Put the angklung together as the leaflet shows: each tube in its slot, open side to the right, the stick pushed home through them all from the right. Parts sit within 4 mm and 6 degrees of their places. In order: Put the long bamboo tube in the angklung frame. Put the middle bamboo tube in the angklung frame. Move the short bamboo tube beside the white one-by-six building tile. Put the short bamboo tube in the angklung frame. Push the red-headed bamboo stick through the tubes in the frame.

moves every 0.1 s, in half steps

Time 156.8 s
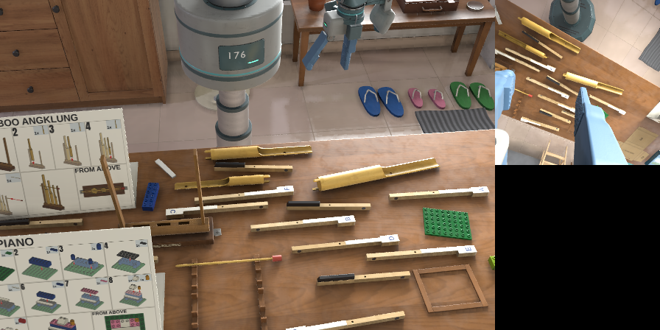C547 R561705529501600499597500526090e519570578

R497498502
B497504500
B491514500
B482528500
B475540500
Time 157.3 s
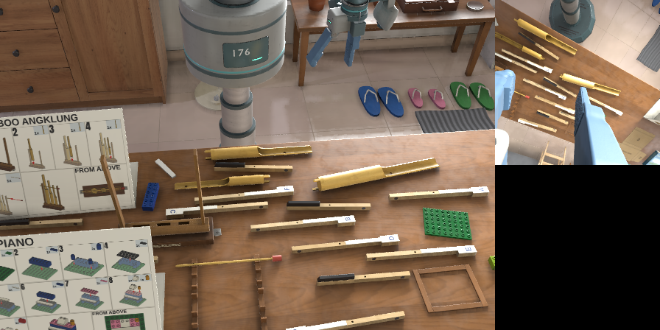C547 R566705535501600500597499526090e523570583

B470547500
B470548500
R499498498 B472544500
B478535500
B486522500
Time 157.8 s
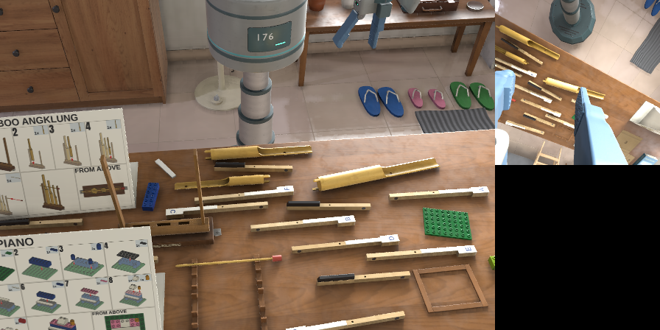C547 R584705554500600499597500526090e540570602

hold
hold
hold
hold
hold
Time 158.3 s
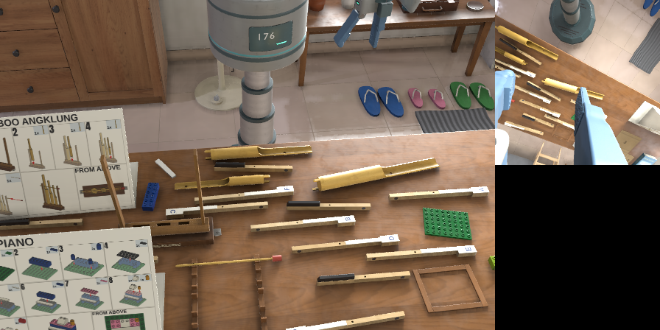C547 R584705555500600500597500526090e542570604

R499498503
R496504500e500508496
R495512499e501516497
R497522502e501526497
R497528502e501534497
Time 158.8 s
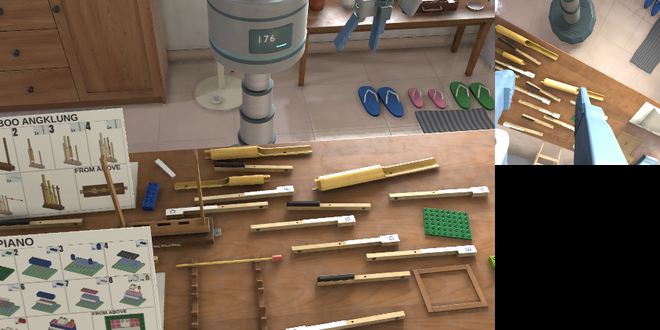C547 R584708555500600499597500526090e542572603

R497536502e501542497
R497542502e502546496
R498550501e505550493
R498552501e505550493
R498550501e504550495
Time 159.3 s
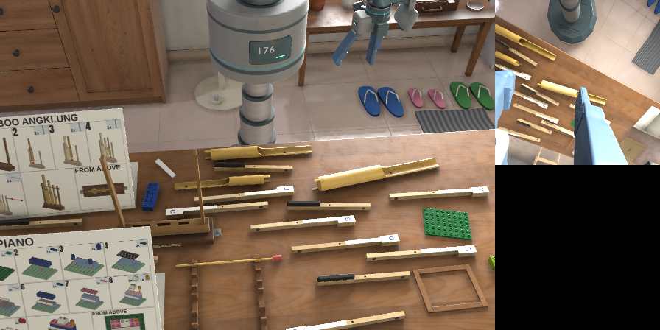C547 R584721554500600500597500526090e543584603

R497542502e501548497
R497540502e500546500
R497544502e502548496
R498544501e502548496
R498544501e502548496
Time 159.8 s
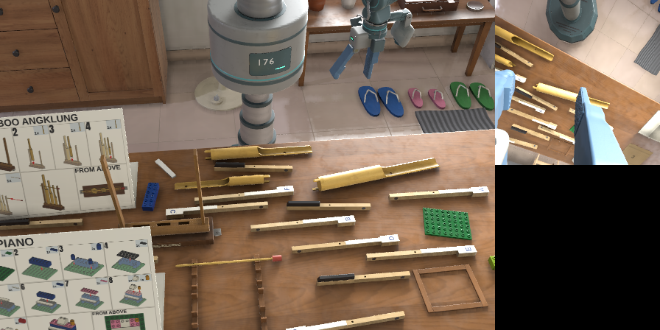C547 R584732554500600499597500526090e543595603

R498540501e500546500
R498542504e501546497
R497540502e501546497
R497540502e501546497
R498542501e501548497
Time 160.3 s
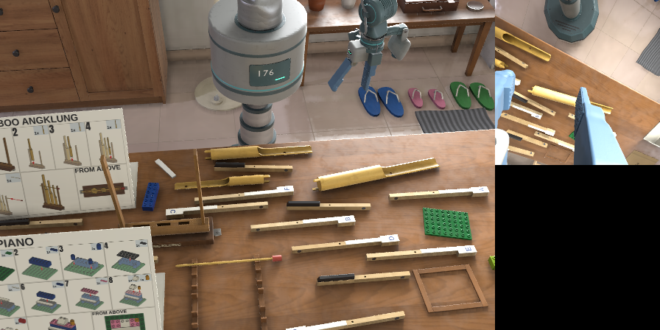C547 R584743555500600500597500526090e543606603

R498542501e501548497
R498544501e502548496
R498542501e501546497
R497544502e502548496
R497542502e501546497
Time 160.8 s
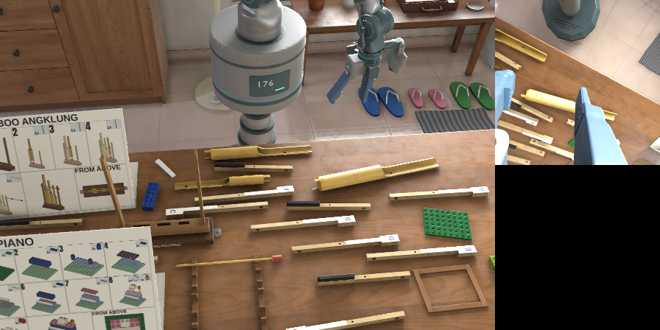C547 R584755555500600499597500526090e543618603

R497542502e501546497
R498542501e501546497
R498544501e502548496
R498542501e501546497
R498540501e502546499
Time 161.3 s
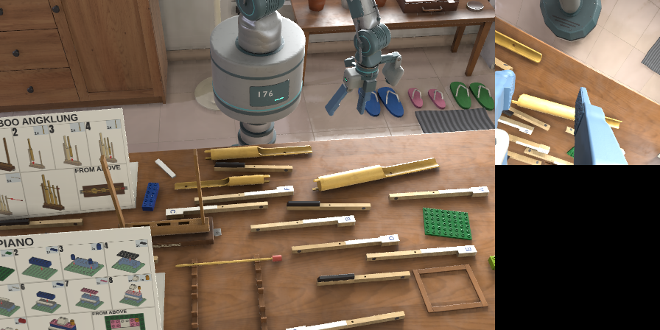C547 R584766555500600499597500526090e543629602

R498540501e502546499
R498542501e501546497
R497542502e501546497
R497540502e501546497
R498538501e500544500
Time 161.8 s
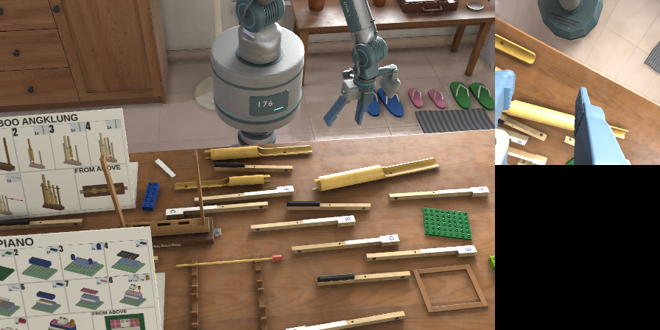C547 R584777555500600500597500526090e543640603

R498538501e500544500
R498534501e497542502
R497526502e498536504
R498516501e498526501
R498508501e502514499
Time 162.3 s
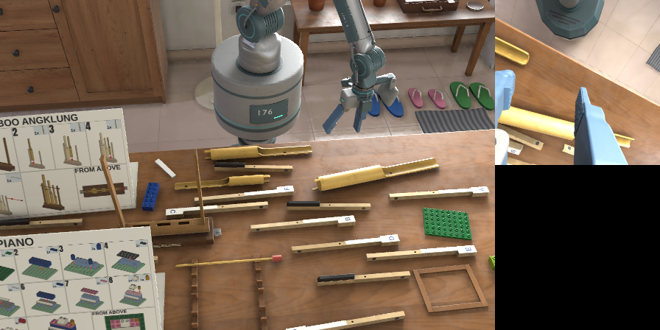C547 R584784555500600499597500526090e542649604

hold
hold
hold
R505500493497508499492
R513500479495516499475
R528498456490532499500
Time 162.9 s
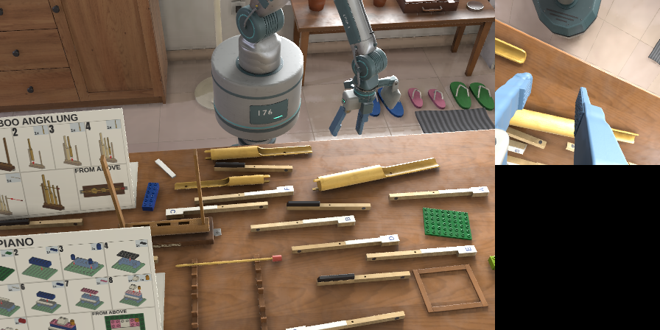C547 R586785552501600497598500519065e543650603

R539498436487546501483
R548498424484558504500
R551498420483564507494
R551498420483564510500
R550502423482562513500
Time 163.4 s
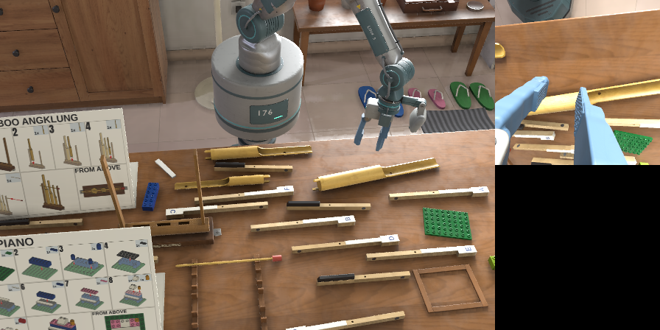C547 R598785532490599487594505467049e553659595

R550508430479562516500
R549514440480560521500
R543518450477558525500
R539520459474556527500
R530514471469554527500
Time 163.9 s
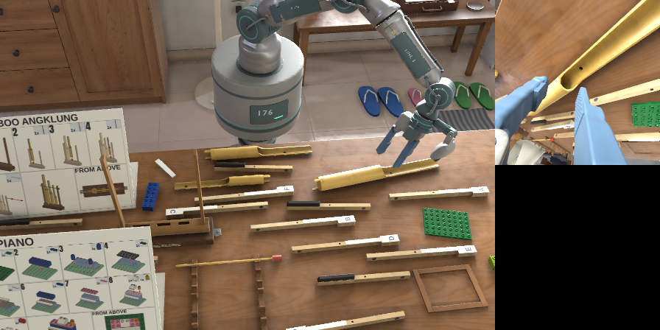C547 R610789519463591481564510424049e571680586

R522508483469552527500
R509504492469550530500
R503506498469546530500
R498512504474536527500
R497518506481526520500
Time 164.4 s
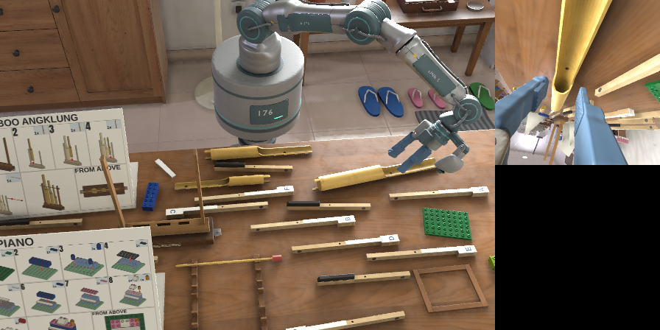C547 R613792517436574481528500404049e584704584

R494516506491514512500
R497510502497506506500
R497502502
hold
hold
hold
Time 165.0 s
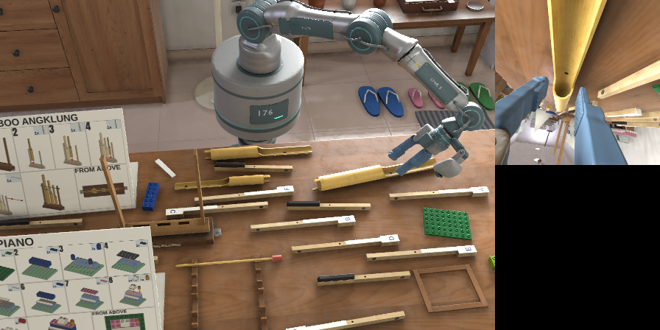C547 R612794518432571482524498403049e587711583

hold
hold
R495494503
hold
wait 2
R498502504
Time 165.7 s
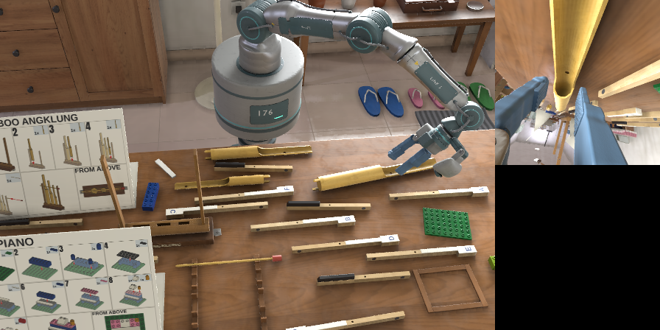C547 R612794518432571482524498403049e587711583

R495508507
R494516510498498501500
R493522511497498499496
R496522509
R496518505
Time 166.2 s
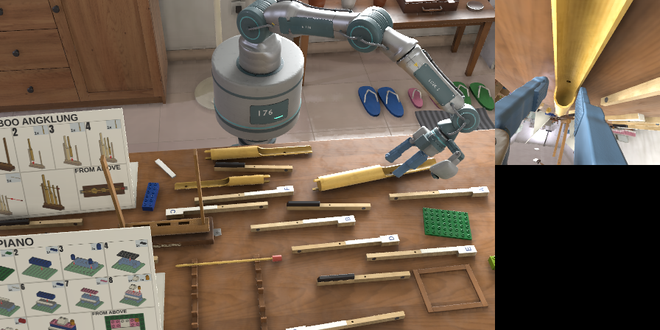C547 R611799520432571481525497403045e587710584

R498512504
R498508504
R498504504500500500500
hold
hold
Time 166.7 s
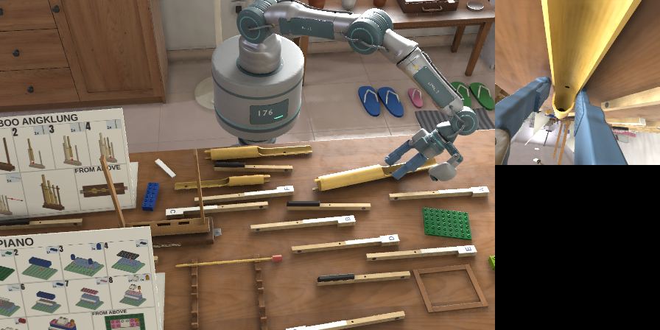C547 R611801520432571481525497403045e587712583

hold
R497496502500500500460
R497498502500500500460
R497498502500500500460
R498498501500500500460
hold
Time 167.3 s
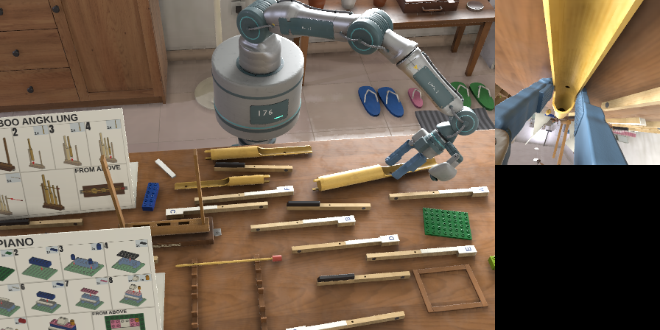C547 R611801520432571481525498403039e587712583

hold
R497492502501500497500
R497486502501500495500
R494472501503500489500
R493458500503500485500
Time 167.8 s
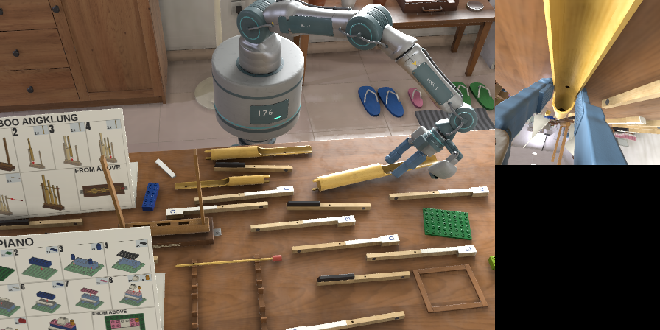C547 R611798520436574482525498403039e586708584

R493452500503502482500
R494460501504502486500
R496476500502500492500
hold
hold
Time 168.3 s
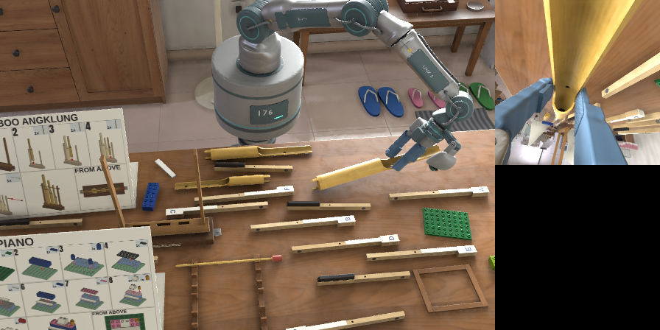C547 R610792520443580484524497403039e581697584

hold
R494484501501500495500
R489468502503500489500
R479438500505500476500
R470418501510498465500
R456400504512494456500
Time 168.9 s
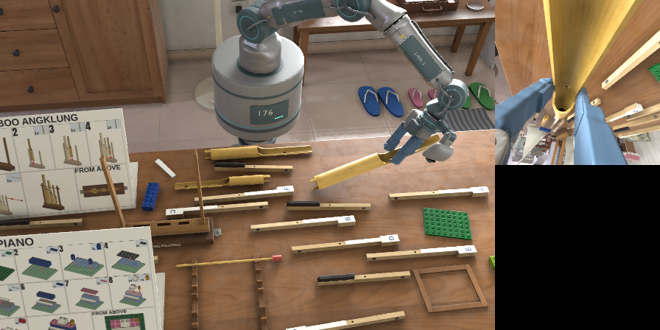C547 R607782520455588486525497403039e572682586

R446400510514490453500
R437404515515486454500
R431410516518482455500
R426416515519476457500
R419422512520474459500
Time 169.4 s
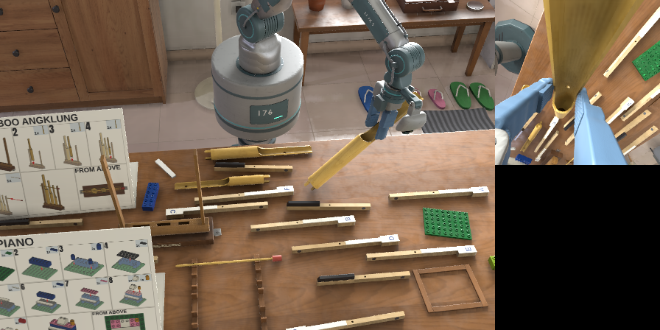C547 R592759523495600495538497407039e544655595

R415430505521472460500
R413438497525472463500
R413446490526468464500
R416454482527468466500
R418460473528466468500
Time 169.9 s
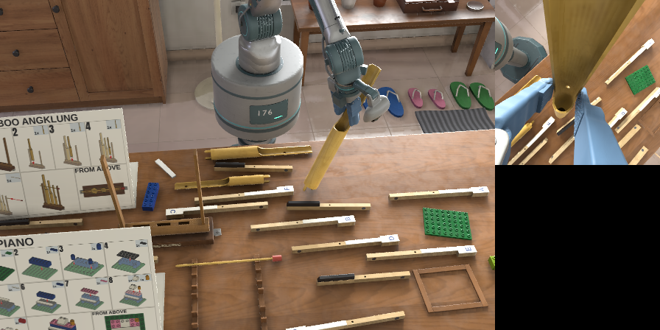C547 R570745521526595517560498420039e525650594

R422462464529466470500
R423460459527464475500
R423458459526464481500
R417460472516460488500
R406464489509458495500
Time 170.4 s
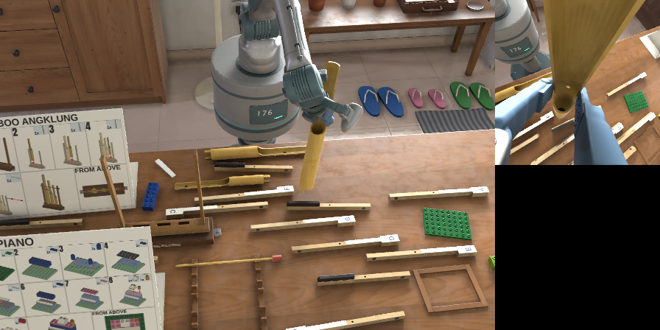C547 R550735511534582546581499442039e517663574

R401468513503452501500
R398474526499448503500
R397480529498446504500
R395482526497446506500
R393484518499444505500
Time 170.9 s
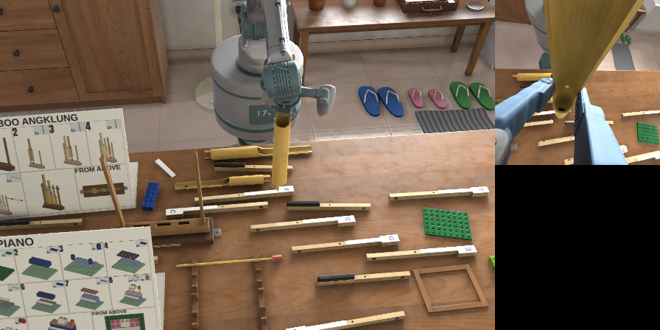C547 R525729516512583555598498481039e512662574

R389486508501444506500
R385486497501444506500
R383486489501446509500
R382484483501446509500
R382484475501444509500
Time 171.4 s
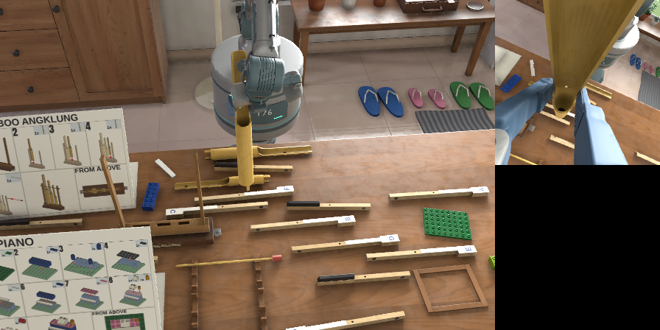C547 R496726514483583553596502528039e508662574

R383484468500444507500
R384486463498444508500
R386486457498446508500
R389486455498444508500
R392484449497444506500
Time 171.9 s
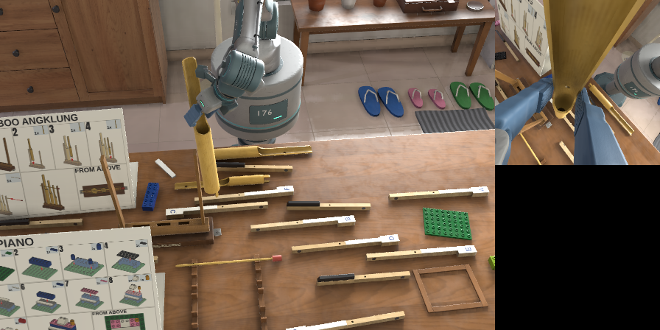C547 R467723505458582539573505568039e503663574

R396484447497444506500
R397484441500446507500
R399486436502446508500
R402486429505446509500
R406486425506444510500
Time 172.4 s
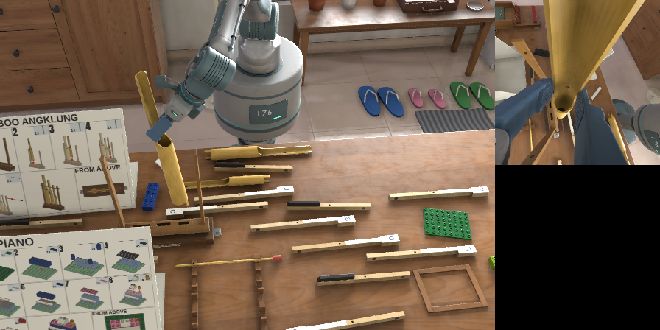C547 R441720490442580517534505594039e496665572

R409492421507446512500
R413496421506450515500
R431506431504460516500
R452510449503470514500
R476510470501482509500
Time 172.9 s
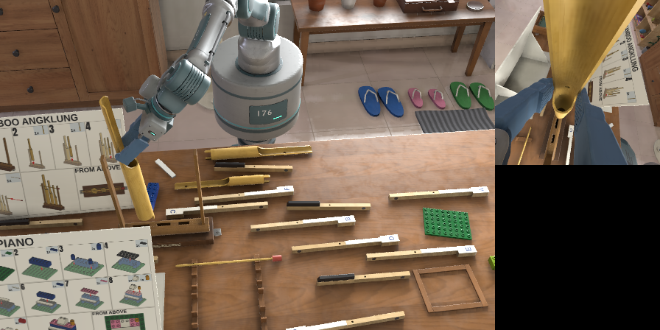C547 R422721472432573498497500600039e489674566

hold
R501500497498496501500
hold
hold
hold
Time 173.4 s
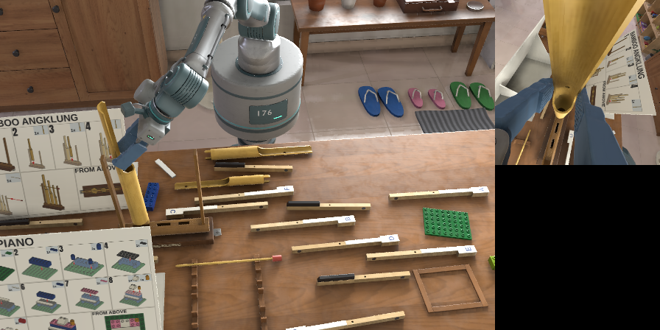C547 R420722470431572495493500600039e489674566

hold
hold
R505496504
R507496505
hold
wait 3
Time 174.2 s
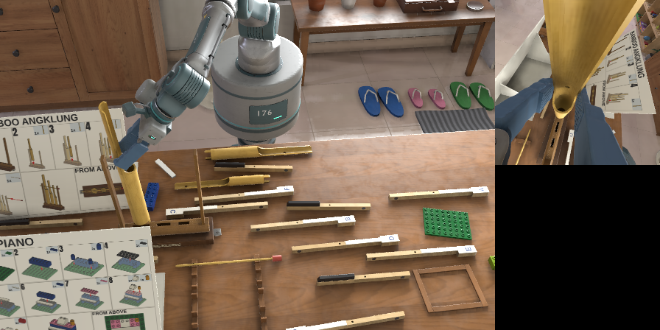C547 R421722470431572495493500600039e489673566

R499500503
R498502504
R496506505
R496506505
R497506506
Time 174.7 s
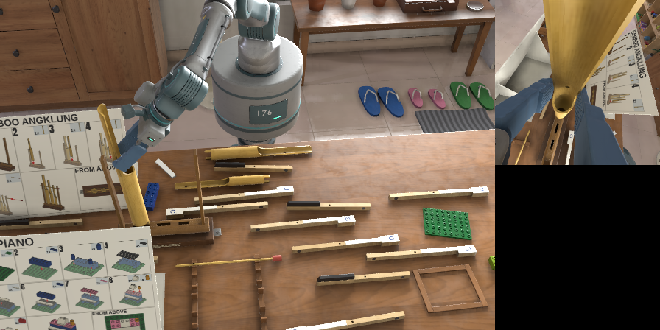C547 R420723471431572495493500600039e489674566

R499508505
R500508504
R502508503
R502508503
R502508503
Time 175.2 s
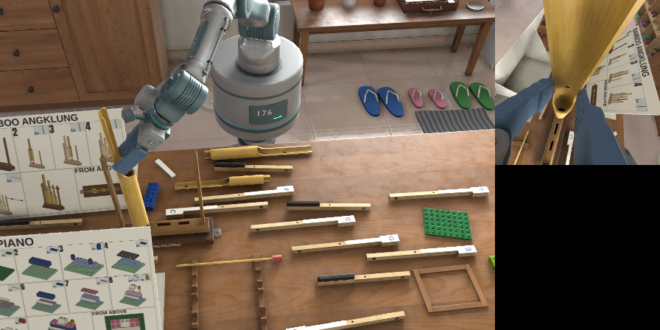C547 R420726471431572495493501600039e489674566

R502508503
R502508503
R502508503
R502508503
R502506503
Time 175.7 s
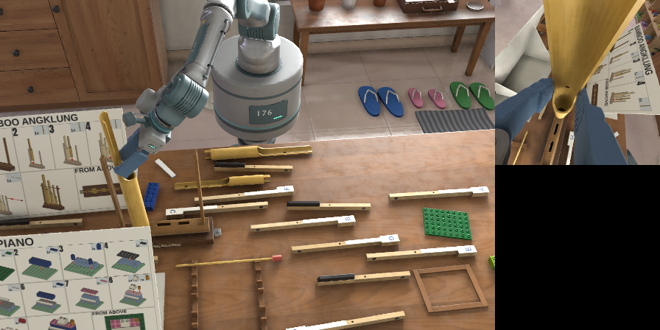C547 R420729471431572495493501600039e489674566

R502504503
hold
hold
hold
R501498502500500500511
hold
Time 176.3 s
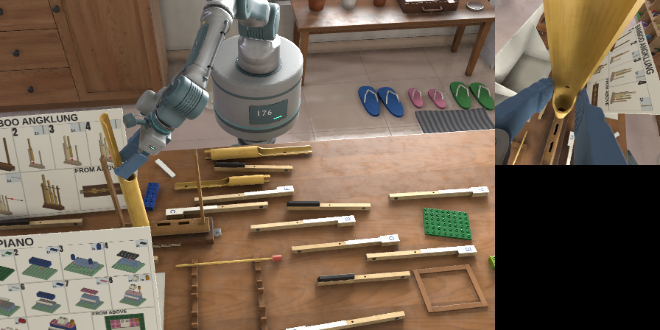C547 R420730471431572495493501600040e489674566

hold
R500496504
hold
R503494505
R508492507500500500505
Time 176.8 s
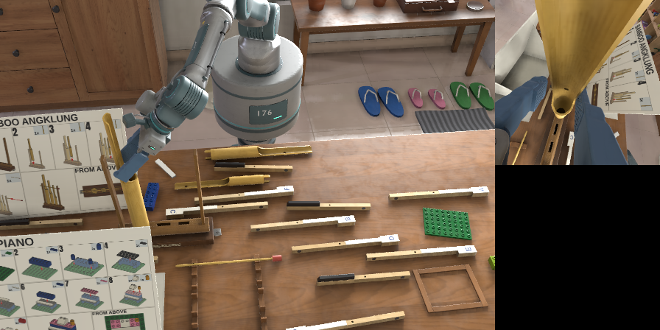C547 R420730471431572495493500600050e488674566

R522476510
R537458513
R542452513
R535462510
R520478507
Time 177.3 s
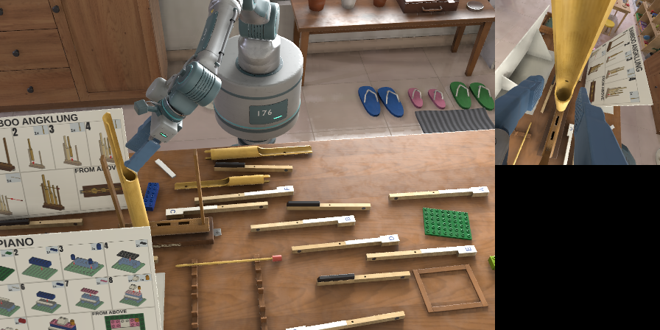C547 R428722473431572495493501600055e492669569

hold
R502496503
hold
hold
R511500507496504498500
R521506513491508492495
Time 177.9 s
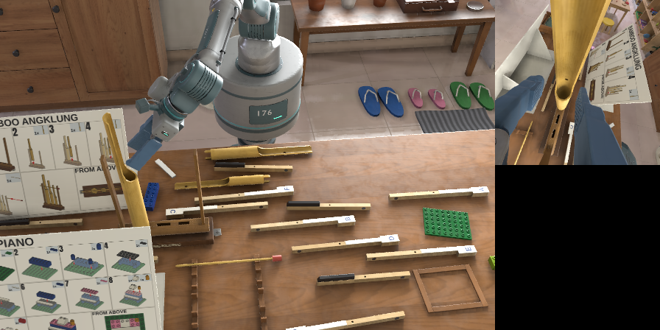C547 R429722474432573495495502600055e493669569

R539522524478514482500
R552540535467522475493
R559556542459530473500
R557564543456536472500
R555566544455540473500
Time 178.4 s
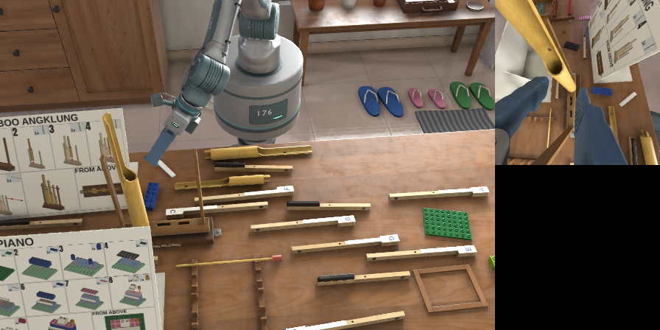C547 R441735482446582484521531593048e495658581

R556564546455544473497
R560560549457546474500
R561556550462548474500
R564552551463548473500
R567550552465550472496
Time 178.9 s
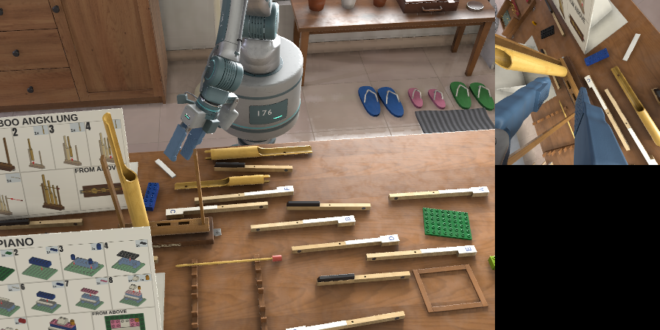C547 R456750494456586474562550560042e499650592

R572548553468550472500
R575548554470550471500
R577546555470552471500
R580544555471554473500
R582544554473556474500
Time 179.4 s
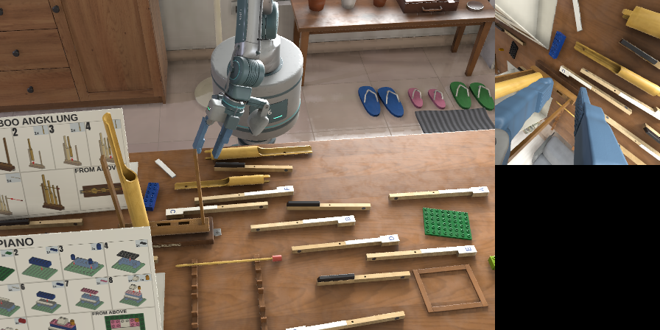C547 R475763507463588469590542512041e504646599

R584544553475556477500
R583544552479558480500
R583542552480560481500
R582542550481562483500
R579540549482564485500
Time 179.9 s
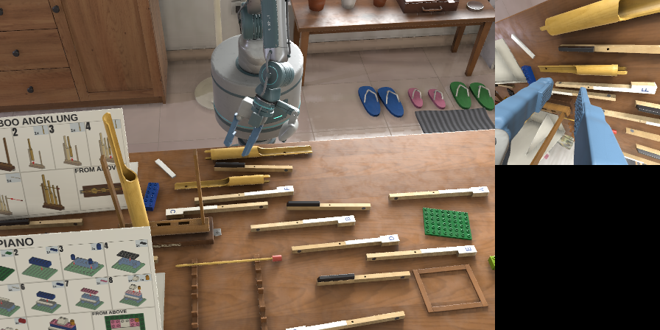C547 R496774519462588471587524458041e513645600

R578538547481564488500
R577534546481562490500
R575532547478562494500
R574530548477562500500
R570526550473560506500
